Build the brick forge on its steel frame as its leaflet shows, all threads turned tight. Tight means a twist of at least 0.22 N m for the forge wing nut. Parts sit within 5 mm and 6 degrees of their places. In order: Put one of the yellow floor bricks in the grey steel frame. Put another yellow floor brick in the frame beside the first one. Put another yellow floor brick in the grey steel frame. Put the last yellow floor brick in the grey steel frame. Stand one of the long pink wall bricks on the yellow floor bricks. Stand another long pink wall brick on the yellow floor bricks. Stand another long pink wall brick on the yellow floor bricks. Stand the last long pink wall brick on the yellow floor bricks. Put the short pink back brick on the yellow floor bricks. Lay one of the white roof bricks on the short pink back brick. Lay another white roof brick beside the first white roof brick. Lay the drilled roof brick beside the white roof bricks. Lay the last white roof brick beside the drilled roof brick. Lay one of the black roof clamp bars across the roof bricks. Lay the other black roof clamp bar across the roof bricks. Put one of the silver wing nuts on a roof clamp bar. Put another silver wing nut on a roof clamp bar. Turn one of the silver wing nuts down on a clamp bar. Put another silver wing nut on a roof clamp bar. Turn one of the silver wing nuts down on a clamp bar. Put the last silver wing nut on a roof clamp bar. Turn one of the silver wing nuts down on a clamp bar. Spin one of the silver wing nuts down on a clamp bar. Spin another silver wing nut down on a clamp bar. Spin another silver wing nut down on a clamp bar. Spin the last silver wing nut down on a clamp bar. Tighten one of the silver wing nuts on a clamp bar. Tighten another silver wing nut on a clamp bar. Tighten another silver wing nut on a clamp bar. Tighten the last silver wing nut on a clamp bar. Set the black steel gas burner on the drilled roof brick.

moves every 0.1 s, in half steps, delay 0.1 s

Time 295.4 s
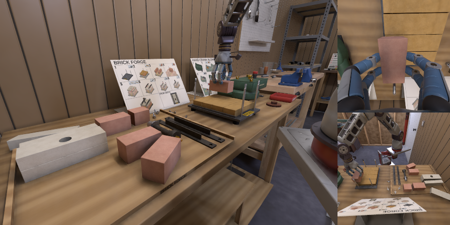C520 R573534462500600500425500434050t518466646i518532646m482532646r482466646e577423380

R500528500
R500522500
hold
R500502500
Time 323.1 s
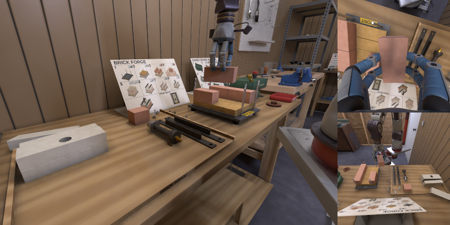C520 R556508410500600500439500421050t518467646i518533646m482533647r482466646e573390335

R553492545502528500500
R539496533500520498500
R519498517500510498500
hold
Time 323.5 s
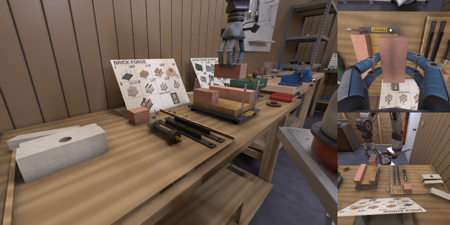C520 R567507419500600500425500434050t518467646i518533646m482533647r482466646e576391339

hold
hold
R500522500
R502550500500498502500
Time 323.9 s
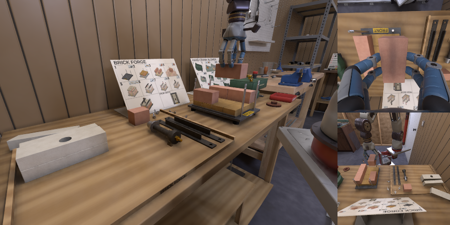C520 R567507419500600501425501434050t518467646i518533646m482533647r482466646e576392340

R502568500
R500570498
R500562500
R500550498
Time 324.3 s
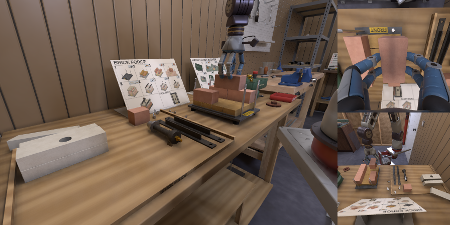C520 R567522419499600500425499433050t518467646i518533646m482533647r482466646e575396349

R500544500
R500542500
R500540500
R500538500
